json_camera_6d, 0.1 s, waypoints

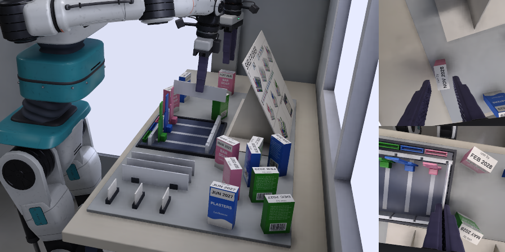R 34 -121 1444, -11 90 43, 22 -40 89, 2. L 146 -251 1710, -4 91 42, -41 37 -84, 42. Base. Camera 632, 5 -91 -42
{"right": {"position": [0.034, -0.121, 1.444], "rotation": [-0.969, -0.190, 0.157, 0.222, -0.399, 0.889], "gripper": 0.002}, "left": {"position": [0.146, -0.251, 1.710], "rotation": [0.912, 0.208, -0.354, -0.408, 0.367, -0.836], "gripper": 0.042}, "base": [0.000, 0.000, 0.000]}

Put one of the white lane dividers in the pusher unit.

{"right": {"position": [0.017, -0.100, 1.457], "rotation": [-0.973, -0.139, 0.183, 0.224, -0.399, 0.889], "gripper": 0.000}, "left": {"position": [0.146, -0.251, 1.711], "rotation": [0.912, 0.208, -0.353, -0.408, 0.367, -0.836], "gripper": 0.042}, "base": [0.000, 0.000, 0.001]}
